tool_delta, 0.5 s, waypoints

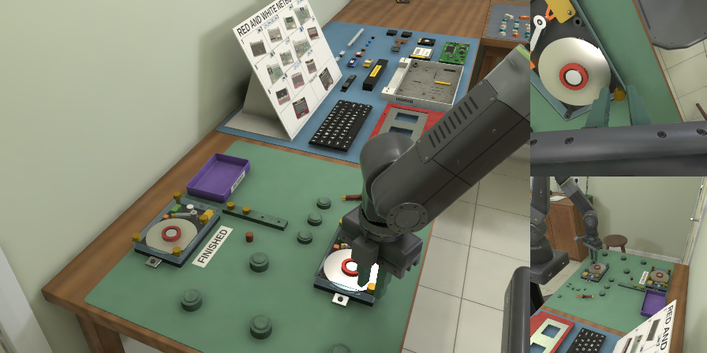R 158 572 490, 1 100 0, 67 0 -74, 21. Base. Camera 616, -1 59 81, 100 2 0

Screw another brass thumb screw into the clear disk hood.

R500500500501500362500 B500500500
